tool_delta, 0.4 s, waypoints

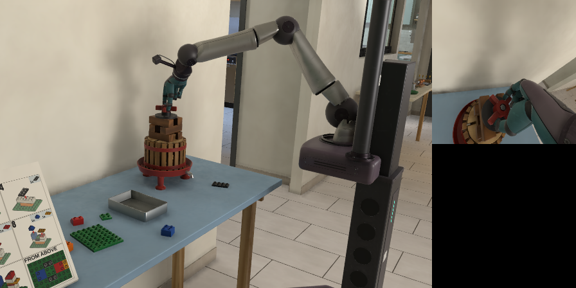R -169 325 1651, -16 99 -5, -30 0 95, 31, tips 13 15 124, 15 78 126, 6 43 74, -10 40 66, -21 39 60. Base. Camera 620, 1 27 96, 100 -5 0

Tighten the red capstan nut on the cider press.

R501500501499500508498t505501499i500499499m500500500r500500500l500500500 B500500500
